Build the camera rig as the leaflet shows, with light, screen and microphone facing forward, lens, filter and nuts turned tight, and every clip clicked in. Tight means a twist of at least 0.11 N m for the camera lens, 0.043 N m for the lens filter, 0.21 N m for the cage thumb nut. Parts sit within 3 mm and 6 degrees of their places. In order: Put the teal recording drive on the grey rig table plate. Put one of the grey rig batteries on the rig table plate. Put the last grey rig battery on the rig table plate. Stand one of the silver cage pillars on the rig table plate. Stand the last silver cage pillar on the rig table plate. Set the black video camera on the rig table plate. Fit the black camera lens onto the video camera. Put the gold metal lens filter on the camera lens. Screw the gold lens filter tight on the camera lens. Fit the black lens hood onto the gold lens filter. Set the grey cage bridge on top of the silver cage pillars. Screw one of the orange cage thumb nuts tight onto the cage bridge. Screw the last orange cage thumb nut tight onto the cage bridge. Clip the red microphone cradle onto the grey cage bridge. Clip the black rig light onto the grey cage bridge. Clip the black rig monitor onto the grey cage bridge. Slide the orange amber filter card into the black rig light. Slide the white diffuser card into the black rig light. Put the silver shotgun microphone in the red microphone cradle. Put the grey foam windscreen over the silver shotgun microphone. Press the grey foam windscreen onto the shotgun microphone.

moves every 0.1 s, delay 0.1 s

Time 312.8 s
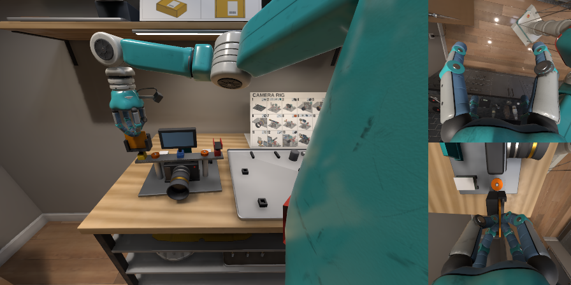C528 R437546352498600498435497424001t500494622i508500622m500508622r493500622e511499343 L387441176501600500558499581126t500573623i573500623m500427623r427500623e421422123 E445528

hold
Rt500517489i477499483m500476482r525499481
Rt500506497i491500495m500491495r509500495
Rt500499500i501500500m500501500r499500500
R501498499t500498500i502500500m500502500r498500500
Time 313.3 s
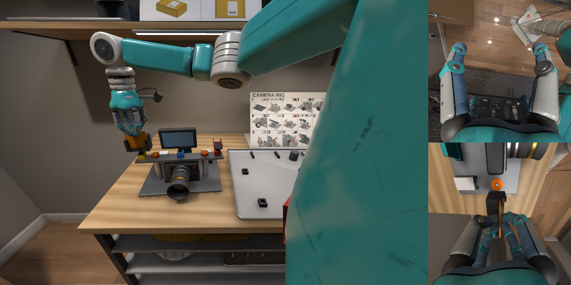C528 R438546352498600498435497424002t500493623i509500622m500509623r492500623e511499343 L387441176501600500558499581126t500573623i573500623m500427623r427500623e421422123 E445528

Rt500497500i503500500m500503500r497500500
Rt500496499i503500499m500504499r496500499
Rt500492500i507500500m500507500r492500500
Rt500493500i507500500m500507500
Rt500496500i504500501m500504501r495500501
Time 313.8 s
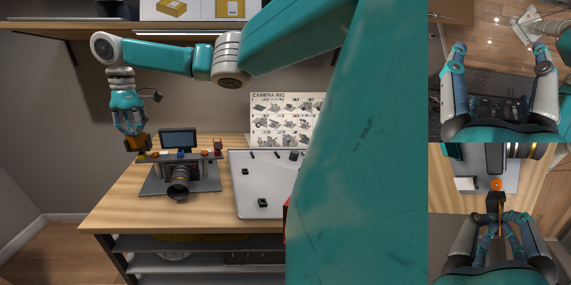C528 R438546352498600498435497424015t500486623i514500622m500515622r486500623e511499343 L387441176501600500558499581126t500573623i573500623m500427623r427500623e421422123 E445528

Rt500499500i501500501
R501497500
R501488500m500499500
R502478499t500499500i501500500m500501500
R512472497496501502500i501500500m500501500
